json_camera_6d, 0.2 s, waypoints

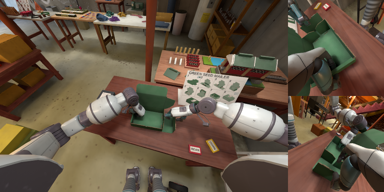R 208 170 703, -11 57 82, -98 -21 1, 22, tips 24 29 134, 25 89 135, 9 54 93. L -77 154 788, -42 42 81, -88 -39 -25, 3, tips 25 -38 133, 28 -67 131, 8 -56 78. Base. Head 0 54. Camera 743, 0 -59 -81
{"right": {"position": [0.208, 0.170, 0.703], "rotation": [-0.177, 0.797, -0.578, -0.978, -0.209, 0.013], "gripper": 0.022, "thumb": [0.024, 0.029, 0.134], "index": [0.025, 0.089, 0.135], "middle": [0.009, 0.054, 0.093]}, "left": {"position": [-0.077, 0.154, 0.788], "rotation": [-0.208, 0.820, -0.533, -0.885, -0.390, -0.255], "gripper": 0.003, "thumb": [0.025, -0.038, 0.133], "index": [0.028, -0.067, 0.131], "middle": [0.008, -0.056, 0.078]}, "base": [0.000, 0.000, 0.000], "head": [0.000, 0.942]}

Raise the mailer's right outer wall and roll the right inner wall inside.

{"right": {"position": [0.182, 0.163, 0.701], "rotation": [-0.177, 0.794, -0.582, -0.975, -0.224, -0.008], "gripper": 0.021, "thumb": [0.025, 0.030, 0.134], "index": [0.025, 0.089, 0.135], "middle": [0.009, 0.054, 0.093]}, "left": {"position": [-0.076, 0.158, 0.792], "rotation": [-0.207, 0.819, -0.536, -0.879, -0.396, -0.265], "gripper": 0.000, "thumb": [0.027, -0.062, 0.122], "index": [0.031, -0.052, 0.124], "middle": [0.008, -0.055, 0.079]}, "base": [0.000, 0.000, 0.000], "head": [0.000, 0.942]}
